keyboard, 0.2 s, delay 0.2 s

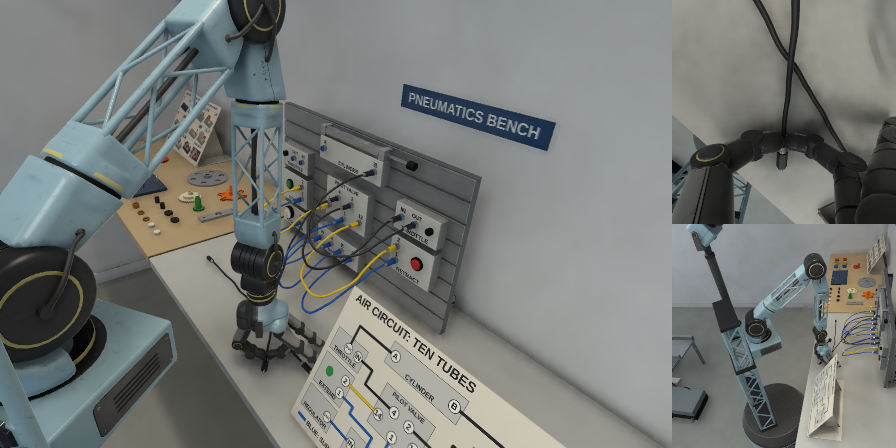R -123 763 715, 4 100 0, 100 -4 2, 0, tips 0 -13 160, 30 124 157, 0 10 162, -30 125 157. Base. Camera 769, 3 49 87, 100 -5 0

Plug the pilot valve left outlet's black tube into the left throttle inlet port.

> r3 thumb 0 3 -2 index 0 -5 3 middle 0 -3 -3 ring 0 -5 4
